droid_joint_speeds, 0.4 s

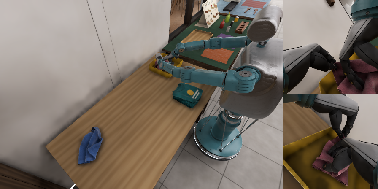R joints 79 5 -75 46 55 -51 36, 681 -19 840, -7 15 -99, 98 20 -3, 41, tips 15 19 124, 21 75 125, 4 75 125. L joints 85 8 -106 38 63 10 42, 760 6 905, 45 -48 -76, -71 33 -63, 0, tips 16 -38 125, 23 -52 126, 4 -50 126. Torso joints 267. Base. Camera 126 972 1719, 45 -49 -75, -78 -62 -7

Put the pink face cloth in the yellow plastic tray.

[-0.01, 0.04, 0.00, 0.09, 0.01, -0.05, 0.01, 0.56, 0.000, 0.000, 0.000, 0.000, 0.000, 0.000, 0.000, 0.000, 0.000, 0.00, 0.00, 0.00, 0.00, 0.00, 0.00, 0.00, 1.00, 0.000, 0.000, 0.000, 0.000, 0.000, 0.000, 0.000, 0.000, 0.000, 0.000, 0.000, 0.000, 0.000]
